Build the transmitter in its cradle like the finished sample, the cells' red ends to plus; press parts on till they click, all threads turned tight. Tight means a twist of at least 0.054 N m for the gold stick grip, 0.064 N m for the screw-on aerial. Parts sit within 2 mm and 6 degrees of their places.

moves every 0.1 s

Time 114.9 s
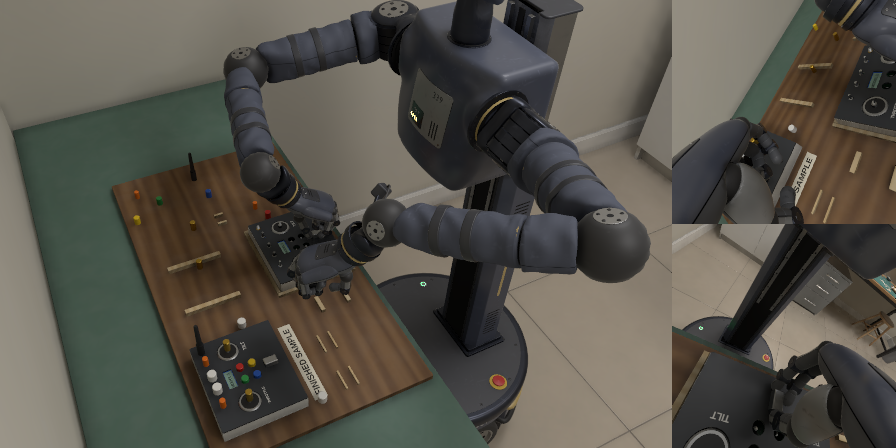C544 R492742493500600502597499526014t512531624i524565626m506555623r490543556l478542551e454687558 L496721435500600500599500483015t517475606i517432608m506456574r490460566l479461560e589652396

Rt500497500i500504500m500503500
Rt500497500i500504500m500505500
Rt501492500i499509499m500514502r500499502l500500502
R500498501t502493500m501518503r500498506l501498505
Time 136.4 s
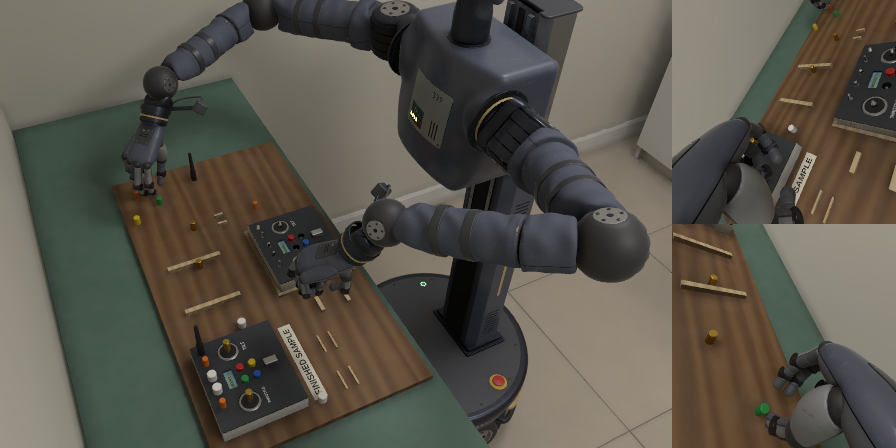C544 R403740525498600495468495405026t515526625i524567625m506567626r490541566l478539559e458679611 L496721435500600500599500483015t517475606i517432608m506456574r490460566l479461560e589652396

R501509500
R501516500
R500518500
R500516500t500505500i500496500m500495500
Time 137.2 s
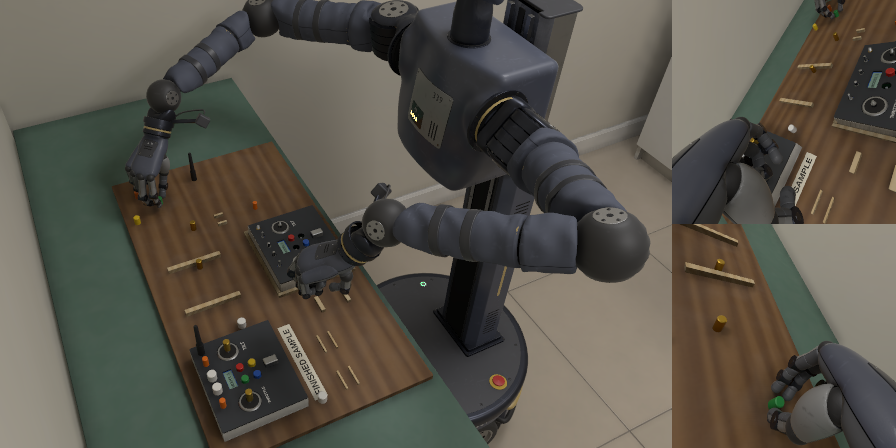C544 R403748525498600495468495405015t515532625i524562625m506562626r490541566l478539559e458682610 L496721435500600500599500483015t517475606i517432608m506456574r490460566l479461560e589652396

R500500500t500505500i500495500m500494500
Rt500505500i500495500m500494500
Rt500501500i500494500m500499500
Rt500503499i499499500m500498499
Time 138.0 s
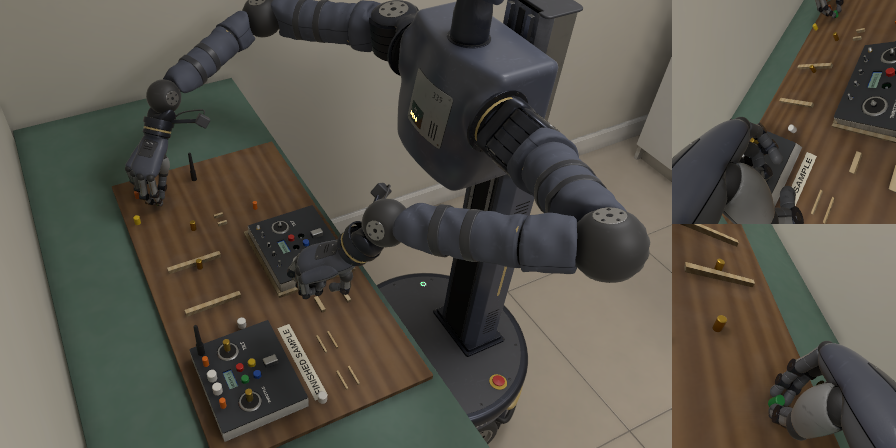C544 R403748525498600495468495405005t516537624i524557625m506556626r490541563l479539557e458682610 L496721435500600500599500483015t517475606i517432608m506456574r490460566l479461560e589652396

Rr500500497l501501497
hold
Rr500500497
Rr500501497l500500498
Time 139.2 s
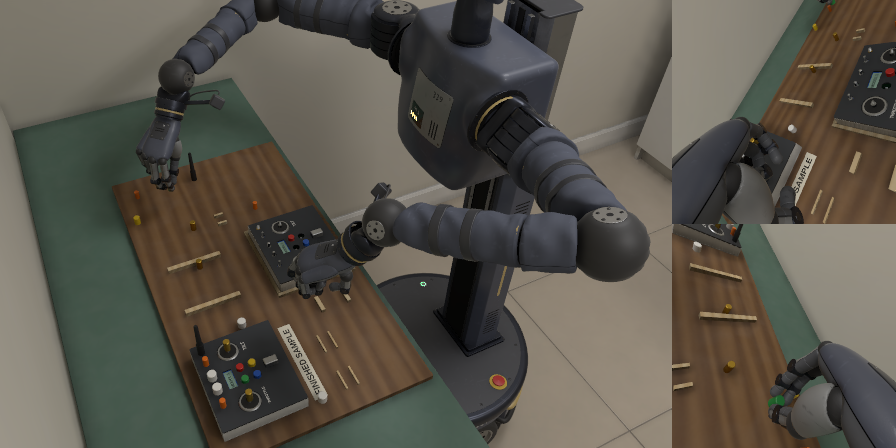C544 R416732518498600495468495405005t515537625i523557625m506556626r490542557l479541552e459674614 L496721435500600500599500483015t517475606i517432608m506456574r490460566l479461560e589651396

R553497473t500511496i499495498m500494497
R553499472t500512496
R554500471500500499500e494495488
R554500471
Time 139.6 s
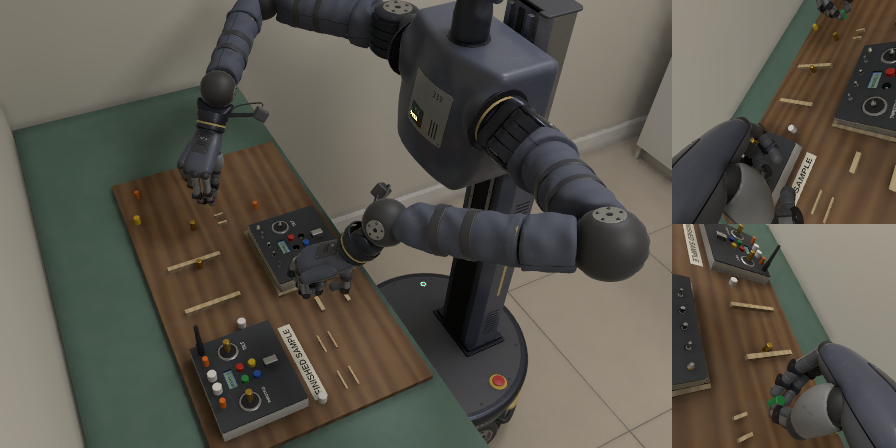C544 R440732506498600495468495405004t515537624i524557625m507556626r490543556l478542551e458672611 L496721435500600500599500483015t517475606i517432608m506456574r490460566l479461560e589651396

R554500472m499494497
R554501472
R554500472
R553500472e489503463
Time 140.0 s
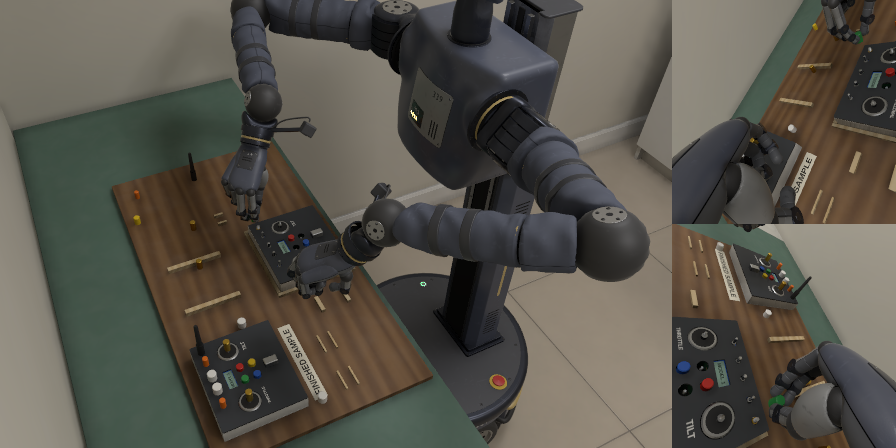C544 R464732494498600495468495405004t515537624i524557625m506555626r490543556l478542551e454674600 L496721435500600500599500483015t517475606i517432608m506456574r490460566l479461560e589651396

R551500473
R547502475
R533511483
R518517491
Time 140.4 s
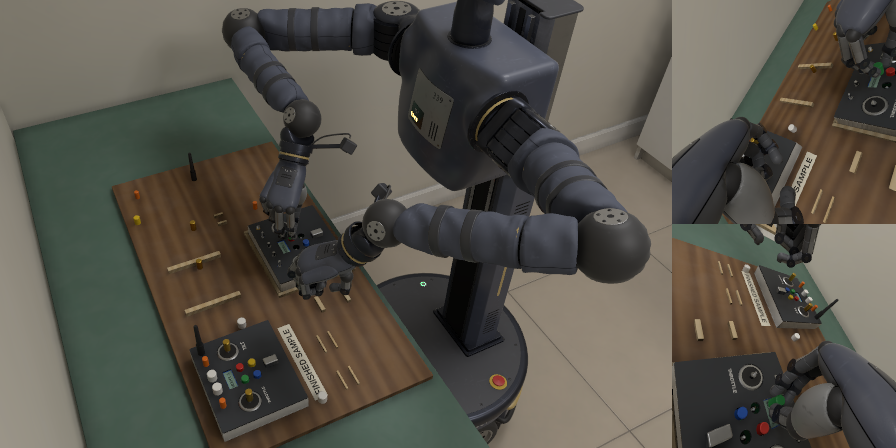C544 R481735485498600496468495405004t515537624i524557625m506555626r490543556l478542551e451677583 L496721435500600500599500483015t517475606i517432608m506456574r490460566l479461560e589652396

R507513497
R501505500
hold
hold
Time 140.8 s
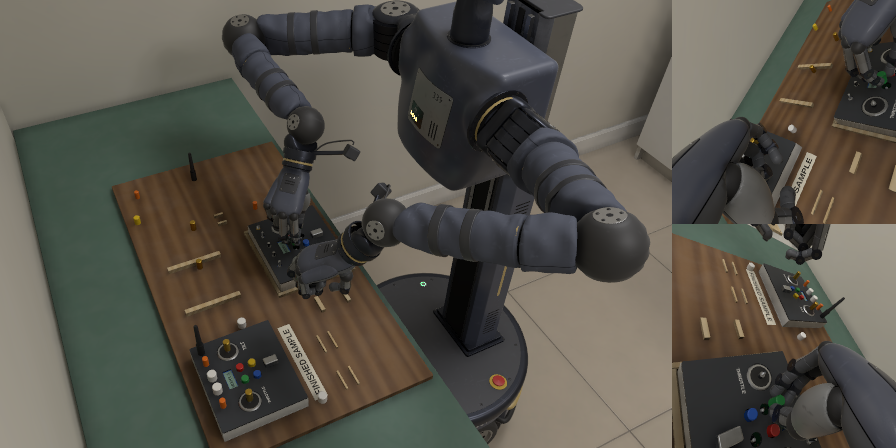C544 R482737485498600495468495405004t515537624i524557625m506555626r490543556l478542551e451680581 L496721435500600500599500483015t517475606i517432608m506456574r490460566l479461560e589652396

R501503502494500502500
R501506504489500504500
R502508506487500505500
R502507505487500505500
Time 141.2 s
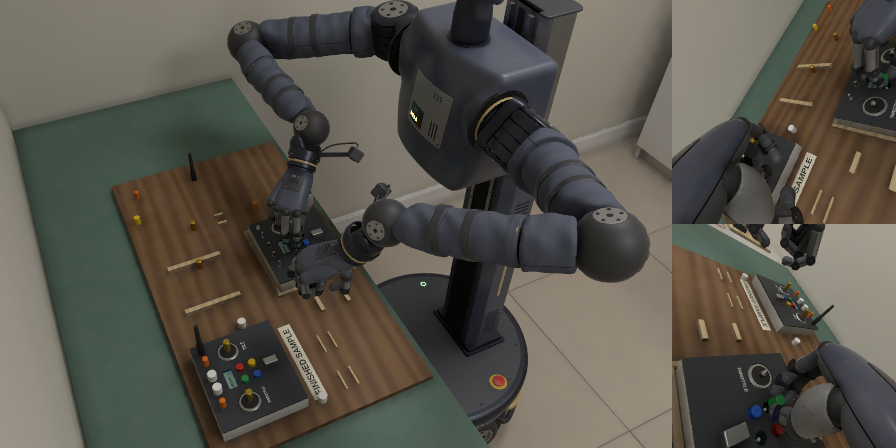C544 R482740486493598480469479407004t515537624i524557625m506555626r490543556l478542551e452687587 L496721436500600500599500483015t517475606i517432608m506456574r490460566l479461560e589652396

R502506503492500503500
R501505501
R500503501
R500501501
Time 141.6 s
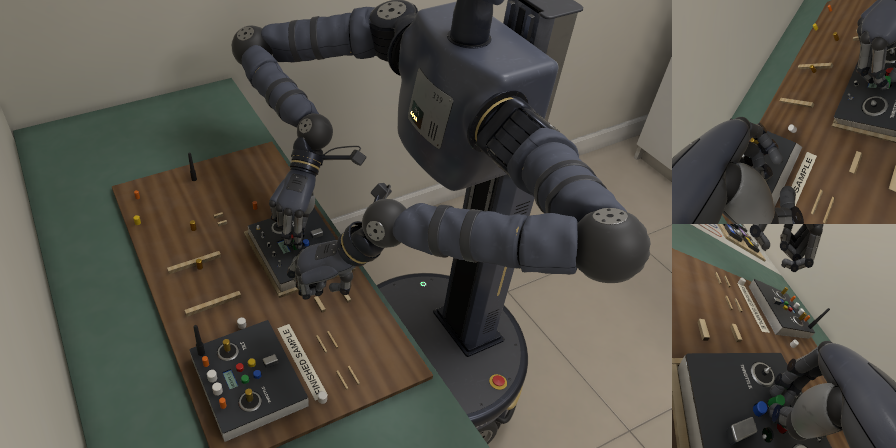C544 R483741486491597476469474408004t515537624i524557625m506555626r490543556l478542551e454692591 L496721435500600500599500483015t517475606i517432608m506456574r490460566l479461560e589652396

R501500502501500500500
R501501502503500499500
R499501499508500497500e495484487
R498501496513500496500
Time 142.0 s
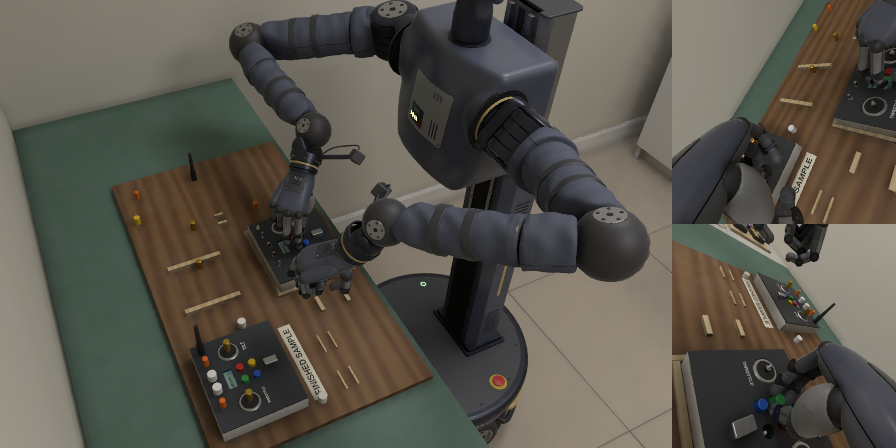C544 R483742486494598484469482407004t515538624i524557625m506556626r490543556l478542551e453689588 L496721436500600499599500483015t517475606i517432608m506456574r490460566l479461560e589652396

R498502494515500495500t499510496
R498502495514500495500
R499501497508500497500
hold
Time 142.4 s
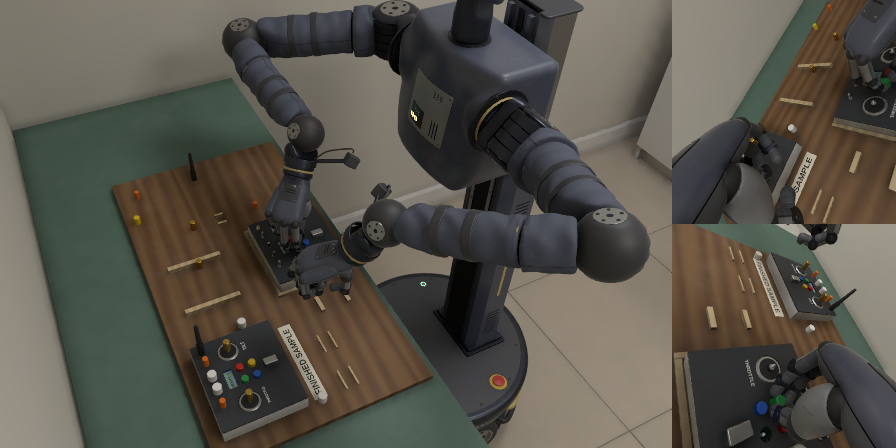C544 R482742485499600500468499405004t514537624i524557625m506556626r490543556l478542551e451681579 L496722435500600500599500483015t517475606i517432608m506456574r490460566l479461560e589651396

hold
R500500500500500500500t500508498i500496499m500495498
Rt500503499i500499499m500498499
Rt500499500i500501500m500501500
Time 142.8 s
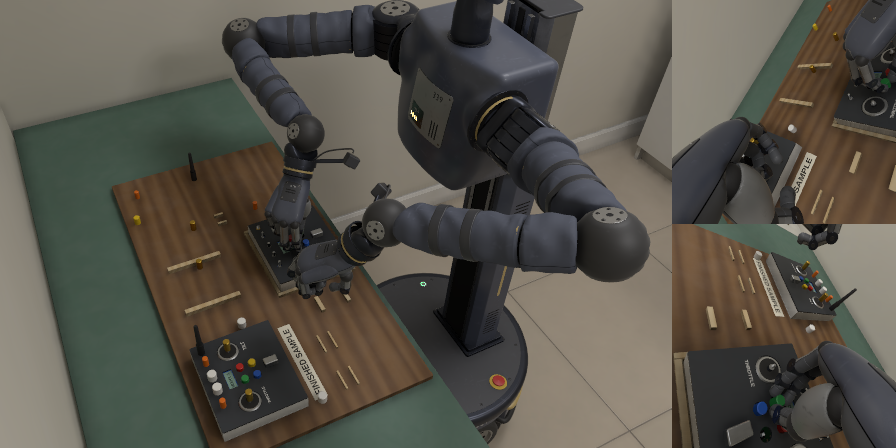C544 R482742485499600500468499405005t514537624i524557625m506556626r490543556l478542551e451681579 L496721435500600500599500483015t517475606i517432608m506456574r490460566l479461560e589651396

Rt500498500i499503500m500502500
Rt500497500i499504500m500503500
Rt500496500i500504500m500504500
Rt500494500i500504500m500506500r500499502l501498502
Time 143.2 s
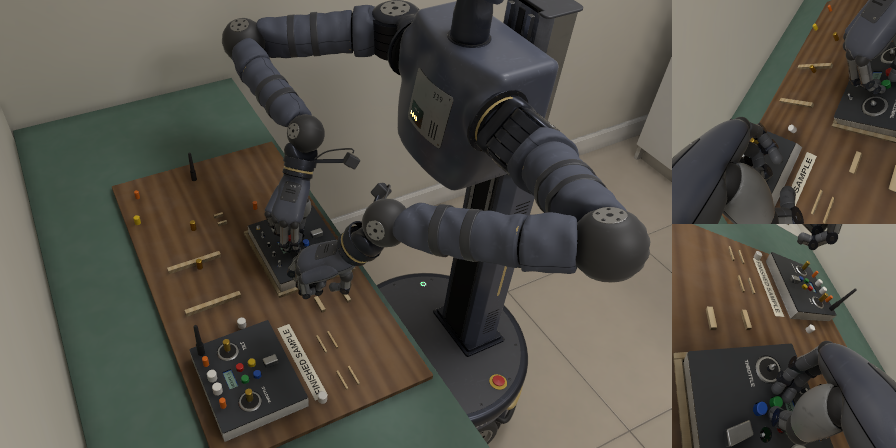C544 R482742485499600500468499405012t514534624i523561625m506560626r490543556l478542551e451681579 L496721435500600500599500483015t517475606i517432608m506456574r490460566l479461560e589651396

Rt500494500r500498506l501497503
Rt501495500r500499504l500499504
Rt501496500r500499503l500499503
Rr500500502
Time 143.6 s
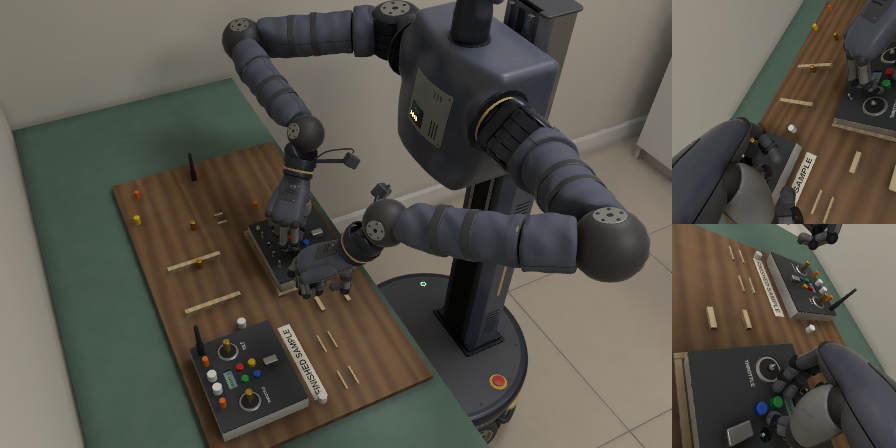C544 R482742485499600500468499405021t515528624i523563625m506564626r490541561l478539555e451681579 L496721435500600500599500483015t517475606i517432608m506456574r490460566l479461560e589652396

Ri500501500m500499499r500499505l501499505
Rt500505500i500499500m500497499l501500504
Rt500510498i500496499m500496498r500500501l501501500
Rt501513497i500495498m500495498r500500497l501500497
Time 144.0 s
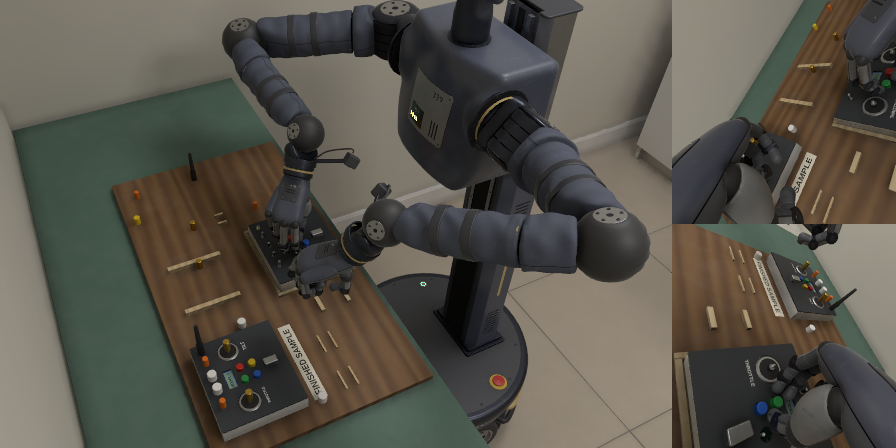C544 R482742485499600500468499405012t515533623i523561625m506560624r490540565l479539558e451681579 L496721435500600500599500483015t517475606i517432608m506456574r490460566l479461560e589651396

R500498500i500496499l501500497
R499495500t500495502i500503501m500504502r500500502l500500502
R497487501t499491503r500500502
R492481503t499487502i500508501m500508501r500500502
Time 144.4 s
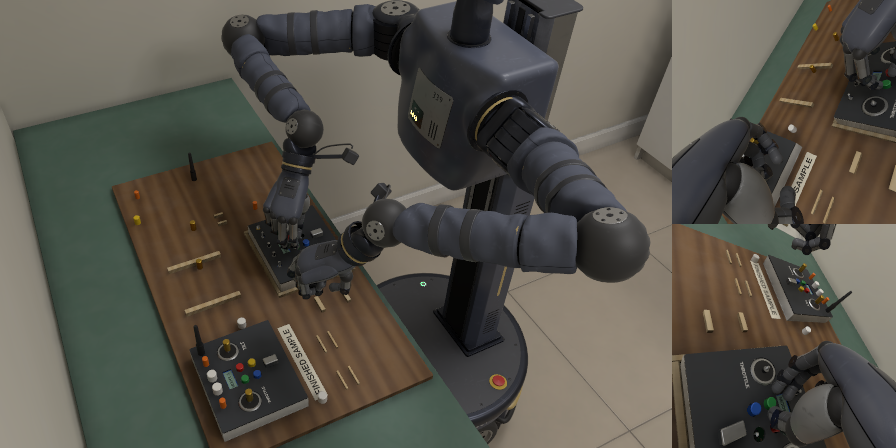C544 R481738486499600500468499405016t515532624i523563625m506563625r490540565l479539559e451679580 L496721435500600500599500483015t517475606i517432608m506456574r490460566l479461560e589652396

R475485507t499493500m500505500r500500502
R459494512t500496500e502488530
R447499515499500500500i500501500r500500501e504489533
R443500516
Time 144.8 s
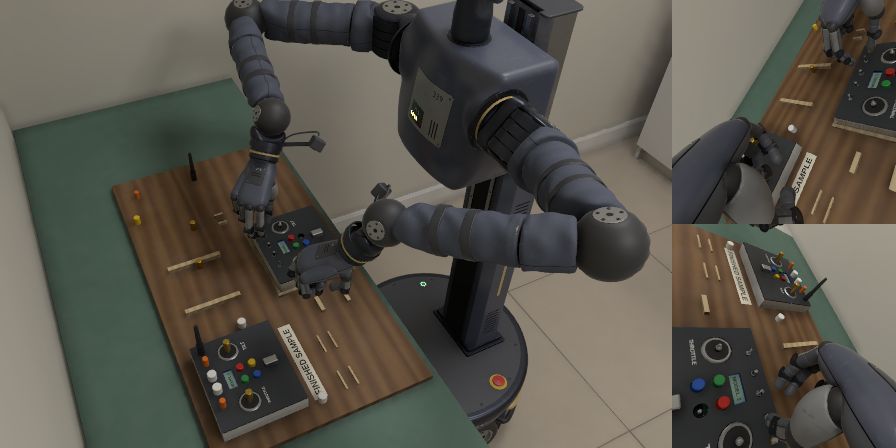C544 R463736491499600499468499405026t515526624i523567625m506567625r490540566l479539559e452674590 L496721435500600500599500483015t517475606i517432608m506456574r490460566l479461560e589651396

R442500516499500500500
R442500516499500500500
R441500517499500501500
R441499517499500501500
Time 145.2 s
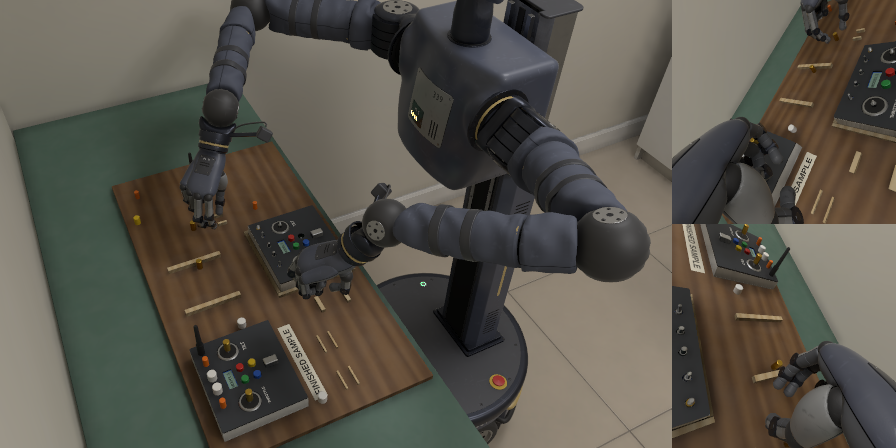C544 R437736498499600498468497405026t515526624i523567625m506567625r490540566l479539559e454673600 L496721435500600500599500483015t517475606i517432608m506456574r490460566l479461560e589651396

R441499516
R442500516499500500500
R442500516e499504496
R443500516499500501500
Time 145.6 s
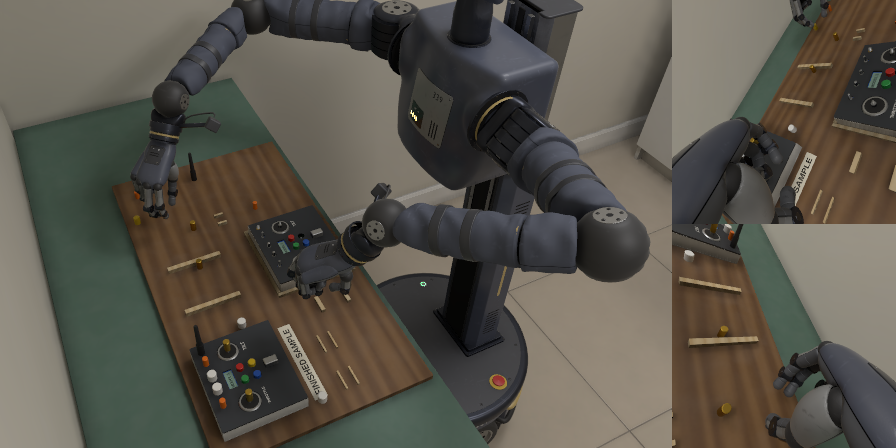C544 R411736504499600496468496405026t515526624i523567625m506567625r490540566l479539559e454675600 L496721435500600499599500483015t517475606i517432608m506456574r490460566l479461560e589652396

R447499515
R455502513
R471509508
R488515504500500501500
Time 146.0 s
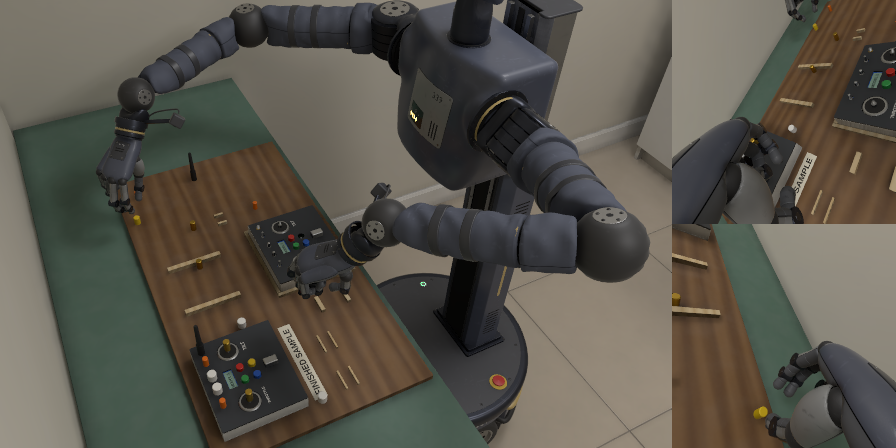C544 R395738509499600496468496405026t515526624i523567625m506567625r490540566l479539559e453680593 L496721435500600500599500483015t517475606i517432608m506456574r490460566l479461560e589652396

R497511501
hold
hold
hold
R500509501
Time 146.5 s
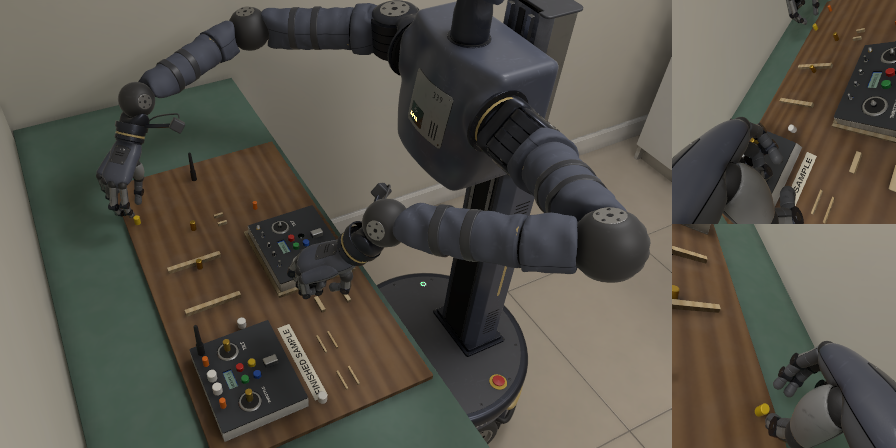C544 R394740509499600496468495405026t515526624i523567625m506567625r490540566l479539559e453681593 L496721435500600500599500483015t517475606i517432608m506456574r490460566l479461560e589652396

R501517501
R501519500
R500516500t500504500i500497500m500496500
R500510500t500505500i500496500
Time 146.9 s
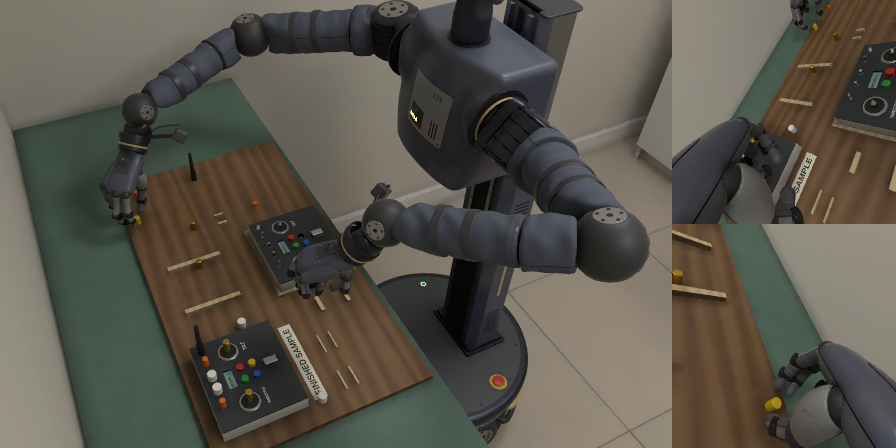C544 R395747509499600496468496405025t515527624i523567625m506566625r490540566l479539559e453685592 L496721435500600500599500483015t517475606i517432608m506456574r490460566l479461560e589652396

Rt500505500i500496500m500495500
Rt500504500i500496500m500495500
Rt500504500i500496500m500496500
Rt500504500i500496500m500495500
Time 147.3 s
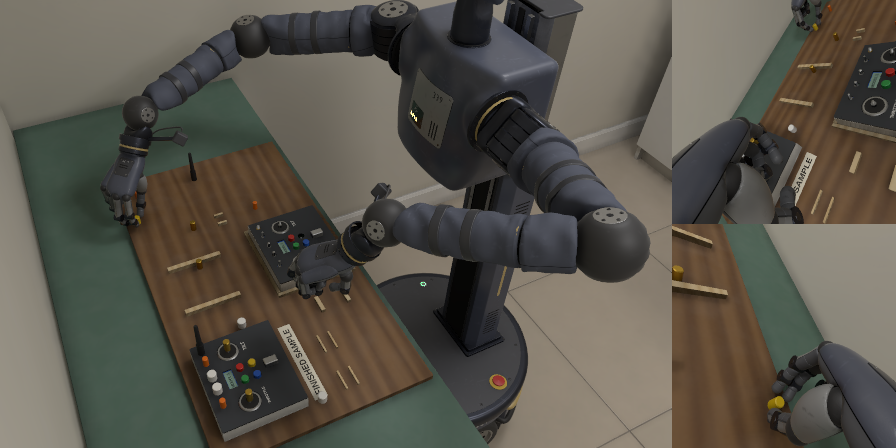C544 R395748509498600496468495405013t515532624i523562625m506560625r490540566l479539559e453686592 L496721435500600500599500483015t517475606i517432608m506456574r490460566l479461560e589652396

Rt500504500i500495500m500495500
Rt500504500i500495500m500495500
Rt500504500i500495500m500495500
Rt500502500i500499500m500499500
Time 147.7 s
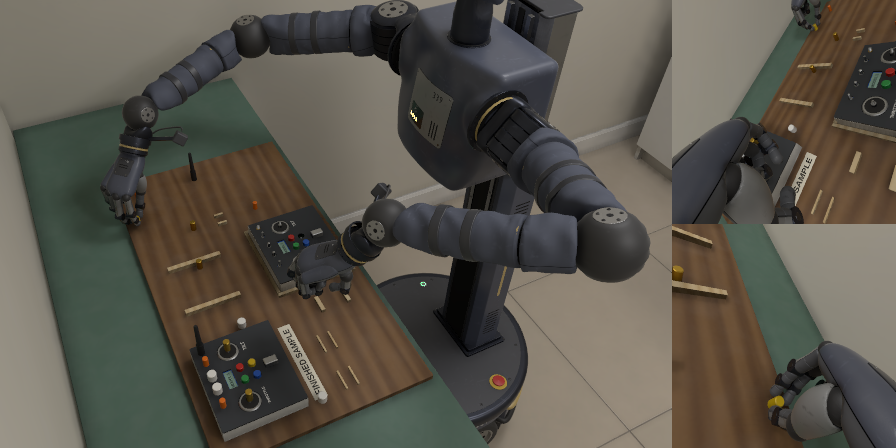C544 R394748509498600496468495405007t515535625i524557626m506556626r490540566l479539559e453686592 L496721435500600500599500483015t517475606i517432608m506456574r490460566l479461560e589652396

Rt500506498i499498499m500498498r500500499
Rt501511496i499497498m500496497r500500497l500500497
Rt501512496i499495498m500495497l501500497
Rr500500497
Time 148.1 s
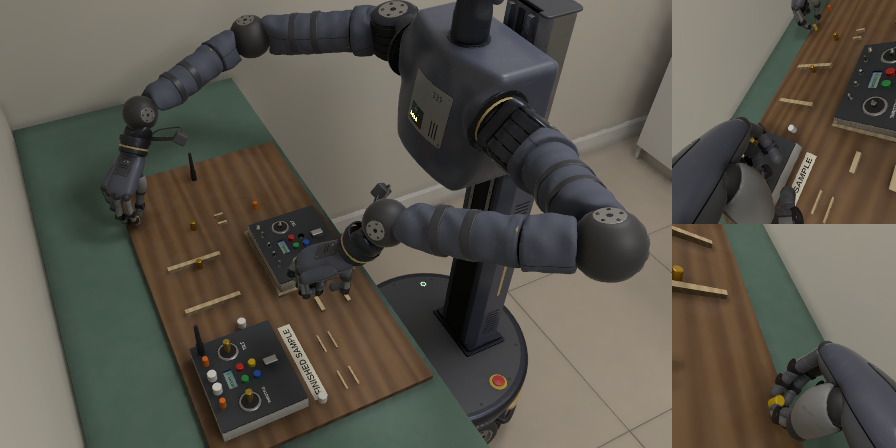C544 R394748509498600496468495405005t515537624i524557625m506556625r490540564l479539557e453686592 L496721435500600500599500483015t517475606i517432608m506456574r490460566l479461560e589652396

Ri499493498m500494498r500500497l501501498
Rl501500498
Ri499494498r500500497l500500498
Rt501511496r500500497l500500498
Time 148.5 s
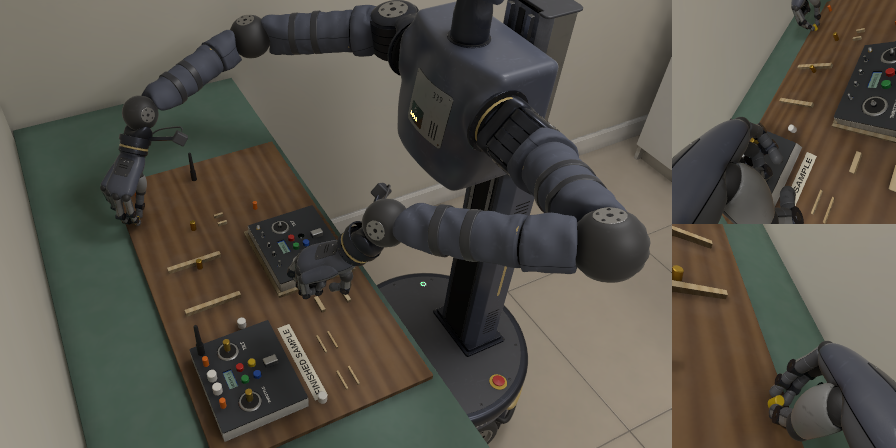C544 R394748509498600496468495405004t515537624i524556625m506555625r490540561l479540555e453686592 L496721435500600500599500483015t517475606i517432608m506456574r490460566l479461560e589652396

R500498500
R501487500r500501497l500501498e499490502
R504474500e499483506
R515465498500497500500e500481511
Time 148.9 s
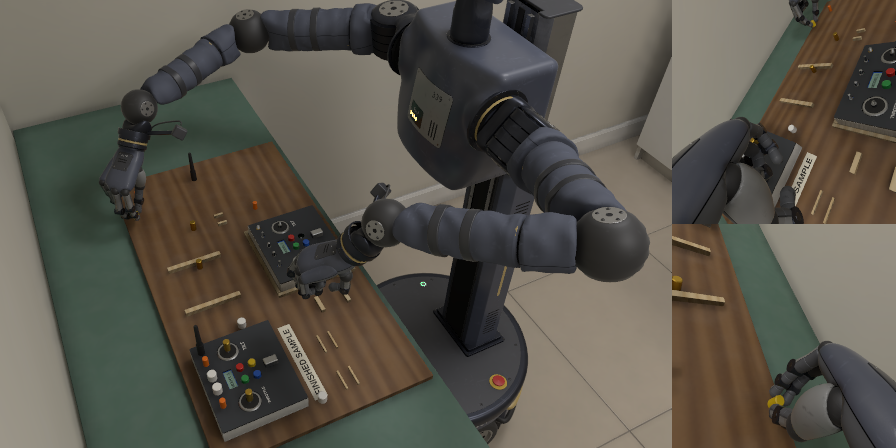C544 R395743509498600495468495405004t515537624i524556625m507555625r490541558l479540552e453682593 L496721435500600500599500483015t517475606i517432608m506456574r490460566l479461560e589651396

R528465495500493500500r500501499l500501499e502483515
R543476492500489500500e503488516
R554489490500486500500e504493516
R559497489500484499500r499501499e504498513
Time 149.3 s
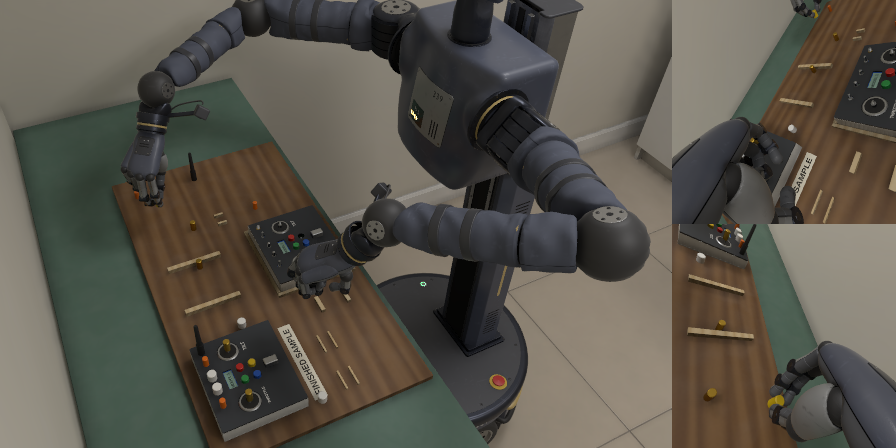C544 R413732506498600495483495402004t515537624i524556625m507555625r490541557l478541551e454676600 L496721435500600500599500483015t517475606i517432608m506456574r490460566l479461560e589651396

R561500488500484499500e503500509
R562500488500484500500e502499506
R562501489500484499500e501498504
R561500489500484499500
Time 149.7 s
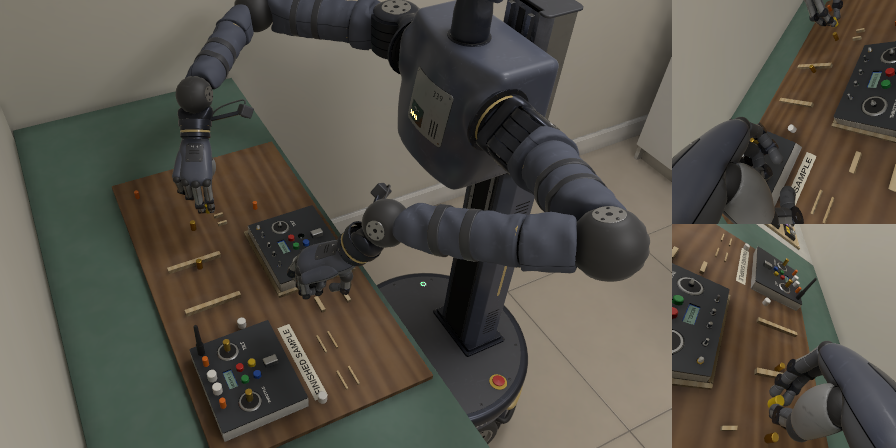C544 R440732501500600495507495400004t515537624i524556625m507555625r490542556l478542551e455675603 L496722435500600500599500483015t517475606i517432608m506456574r490460566l479461560e589651396

R561500488500485499500
R561500488500485499500
R561500488500484500500e495498486
R558500489500485500500 Le499500500
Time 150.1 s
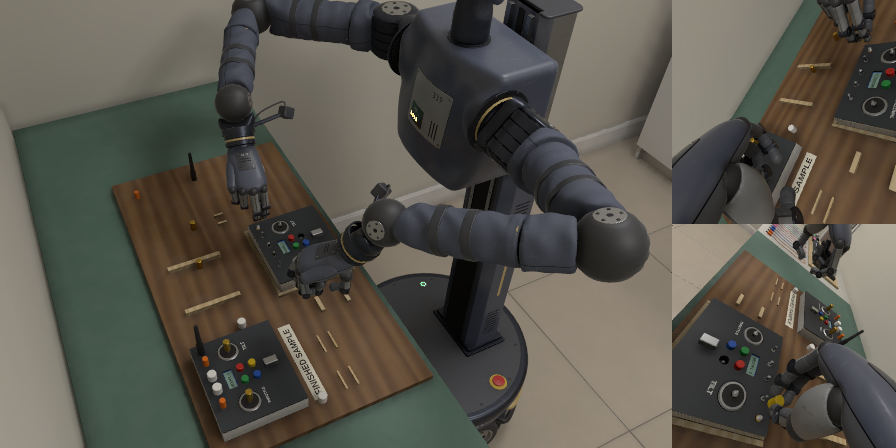C544 R466732496501600495530495405004t515537624i524556625m507555625r490542556l478542551e454675599 L496721435500600499599500483015t517475606i517432608m506456574r490460566l479461560e589652396

R553502490500487499500
R538510493500490499500
R521519496500494499500t502511497m499494497r500501500
R508513498
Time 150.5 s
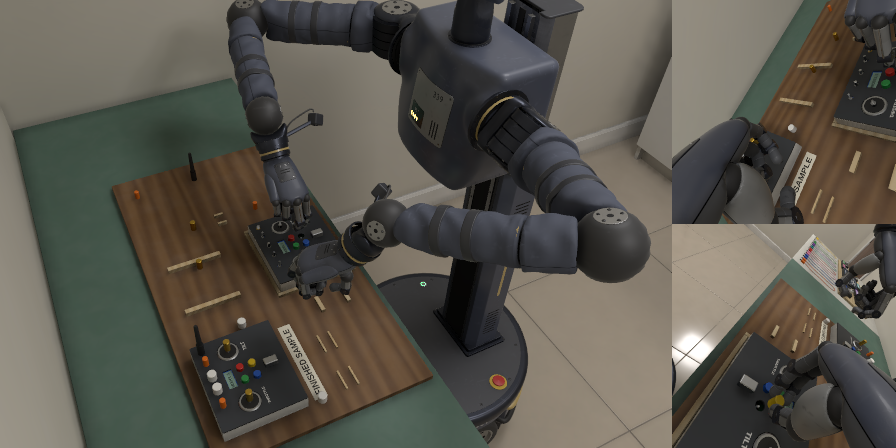C544 R483735493502600496544496410004t515537624i524556625m506555625r490542556l478542551e452677592 L496721435500600500599500483015t517475606i517432608m506456574r490460566l479461560e589651396

hold
hold
R500503502494500503500i498493498m500497499
R500507504488500506500
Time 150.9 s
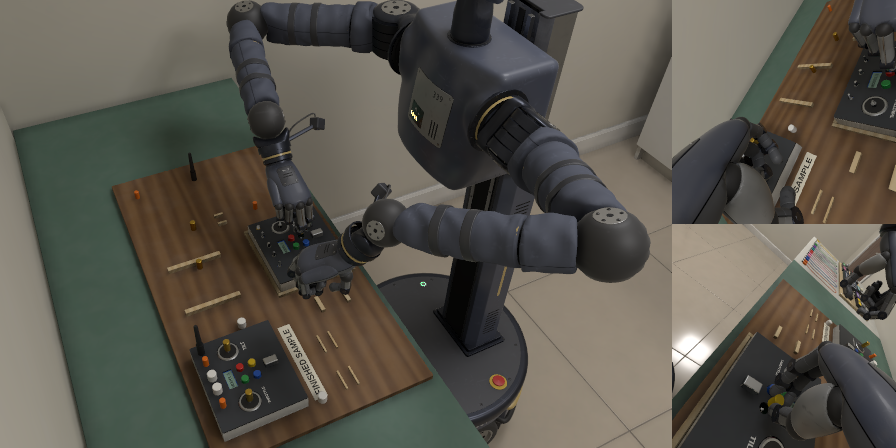C544 R484738493501600492545493411003t516537624i524557626m506553624r490543556l478542551e453678593 L496721435500600500599500483015t517475606i517432608m506456574r490460566l479461560e589651396

R501508505486500506500
R501506505486500505500
R501505503492500503500
R501505500497500501500
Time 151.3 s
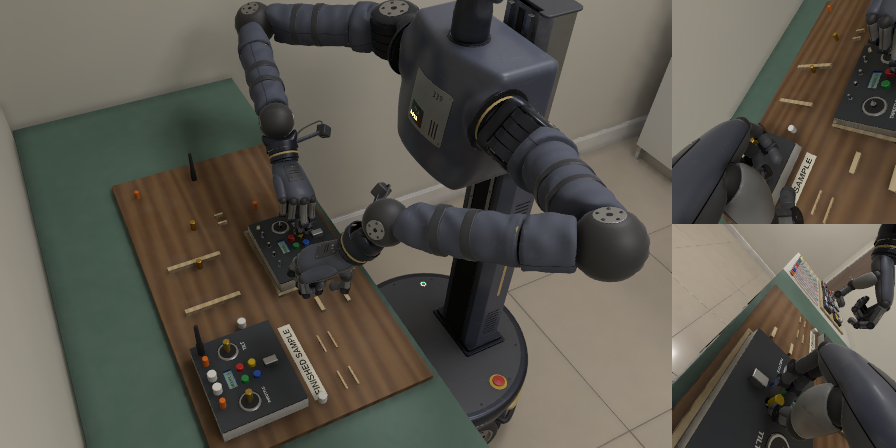C544 R484740494494597475545481413003t516537624i524557626m506553625r490543556l478542551e455683602 L496721436500600500599500483015t517475606i517432608m506456574r490460566l479461560e589652396

R501503500
hold
R500501502502500500500
R500501502504500499500
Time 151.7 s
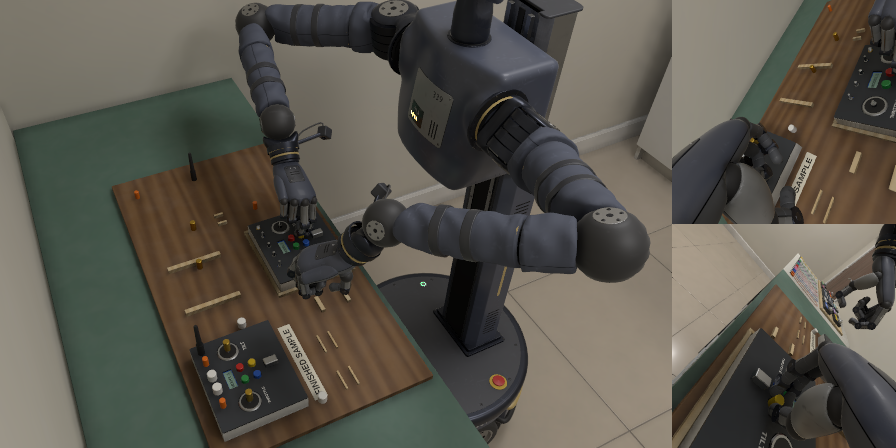C544 R484741495494597475546480413003t516537624i524557626m506553625r490543556l478542551e455683602 L496721435500600500599500483015t517475606i517432608m506456574r490460566l479461560e589652396

R500501499508500497500
R499502496512500496500
R498502494515500495500
R498502494514500495500
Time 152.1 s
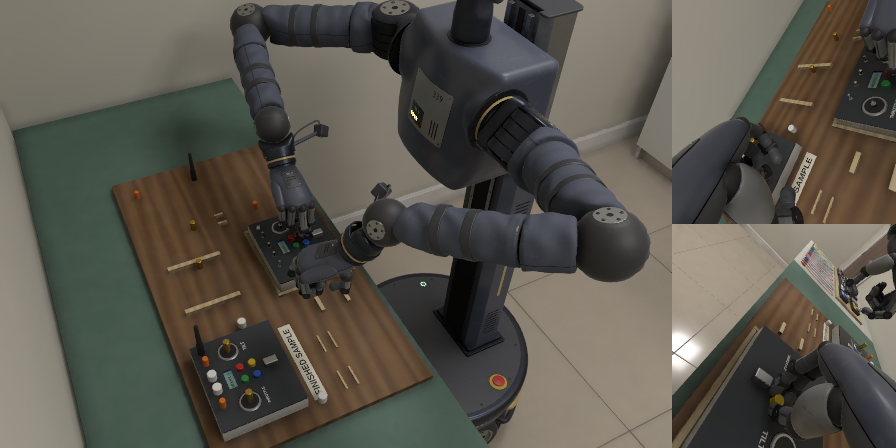C544 R484742494499600491545493411003t516537624i524557626m506553625r490543556l478542551e453680594 L496721436500600499599500483015t517475606i517432608m506456574r490460566l479461560e589651396

R499502496508500497500t500510497i498492497m500498499
hold
hold
R499501500500500500500
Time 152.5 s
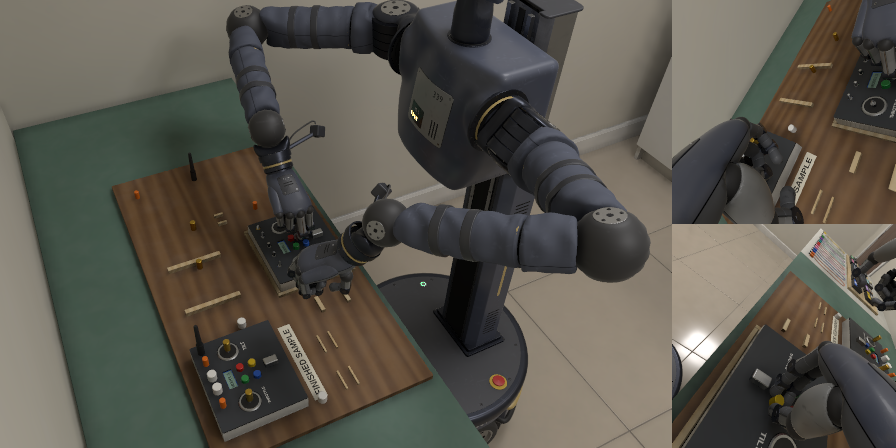C544 R484742493502600499545498411003t516537624i524557626m506553625r490543556l478542551e452679590 L496721436500600500599500483015t517475606i517432608m506456574r490460566l479461560e589651396

Lt501502504i500496506m500500504
R500501500 Lt501512513i500484515m499497522
Lt500525518i502472517m498475543
Rt499510497 Lt500531512i504469509m499451544
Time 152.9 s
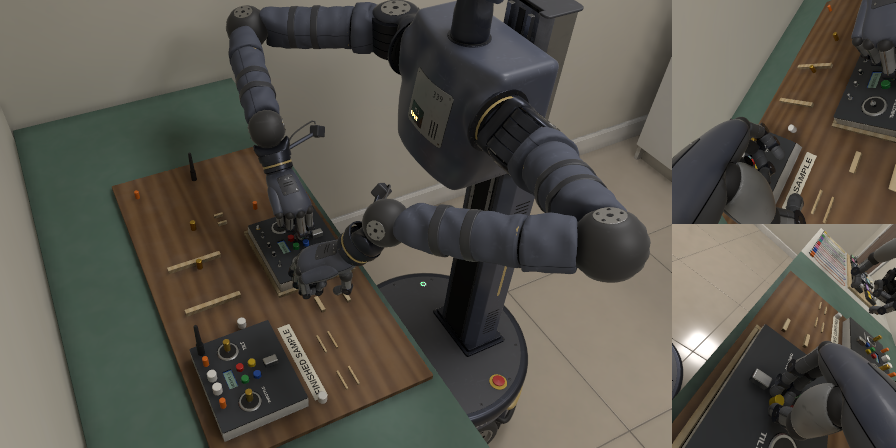C544 R484742493502600499545498411003t516537624i524557626m506554625r490543556l478542551e452679590 L496721435500600500599500483037t518486619i517415623m505453597r490460566l479461560e589651396

Lt500526504i505482502m501442528
Lt498514499i505491499m502463509
Lt497506499m501480501
hold
